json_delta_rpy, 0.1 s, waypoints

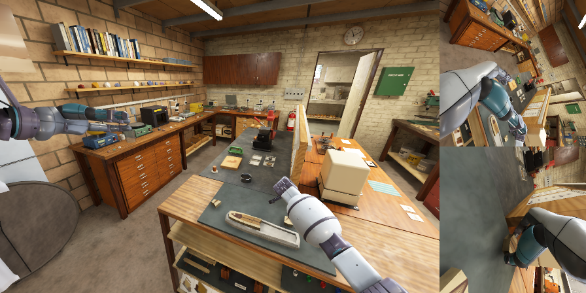R 885 -350 45, -1 -65 -76, 100 -4 1, 30, tips 22 23 153, 22 92 155, 9 54 85. L 533 336 592, 55 -82 -14, -75 -57 35, 119, tips 21 14 152, 30 -130 154, 6 -130 154. Camera 128 11 699, 91 11 -39, 12 -99 0

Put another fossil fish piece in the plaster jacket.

{"right": {"position": {"x": -0.6, "y": 0.6, "z": 16.5}, "rotation": {"roll": -0.1, "pitch": 0.6, "yaw": 0.5}, "grip": 0.14, "thumb": {"thumb_x": 0.7, "thumb_y": 11.9, "thumb_z": -1.9}, "index": {"index_x": 1.9, "index_y": -11.5, "index_z": -2.0}, "middle": {"middle_x": 0.0, "middle_y": 0.1, "middle_z": -1.4}}, "left": {"position": {"x": -0.2, "y": -0.3, "z": 0.2}, "rotation": {"roll": 0.0, "pitch": 0.0, "yaw": 0.5}}}
